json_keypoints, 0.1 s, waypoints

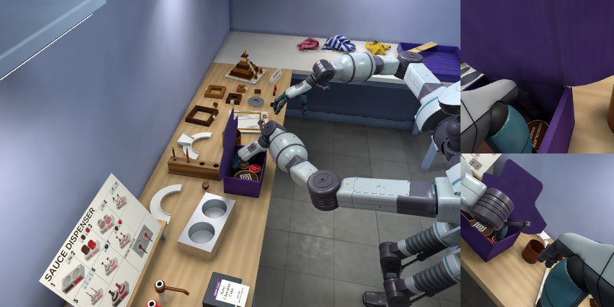R 669 -467 220, 10 2 -99, 97 23 10, 119, tips 21 -14 152, 30 129 153, 6 129 155. L 871 -244 30, 18 -19 -96, -72 -69 0, 67, tips 21 -14 153, 30 -102 155, 6 -101 155. Base. Camera 684 1038 1234, 15 -74 -66, -98 -19 -1
{"right": {"points": [657.0, -469.5, 339.5, 601.7, -482.8, 213.1, 736.2, -450.9, 227.2], "thumb": [21.3, -13.5, 151.9], "index": [30.1, 129.1, 153.4], "middle": [6.1, 129.3, 155.0]}, "left": {"points": [849.1, -220.8, 145.5, 839.6, -273.6, 29.6, 902.6, -213.6, 29.8], "thumb": [21.1, -14.2, 153.3], "index": [29.9, -101.9, 155.2], "middle": [6.0, -101.3, 154.7]}, "base": [0.0, 0.0, 0.000]}

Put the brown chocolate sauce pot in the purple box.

{"right": {"points": [657.0, -469.5, 339.8, 601.3, -483.4, 213.5, 735.7, -450.8, 227.1], "thumb": [21.3, -13.6, 152.2], "index": [30.4, 130.1, 153.4], "middle": [6.1, 129.4, 154.9]}, "left": {"points": [849.7, -220.5, 155.3, 839.4, -273.5, 39.6, 902.9, -213.7, 39.5], "thumb": [21.2, -14.1, 153.3], "index": [29.8, -102.5, 155.2], "middle": [5.1, -101.6, 154.7]}, "base": [-0.4, -0.6, 0.000]}
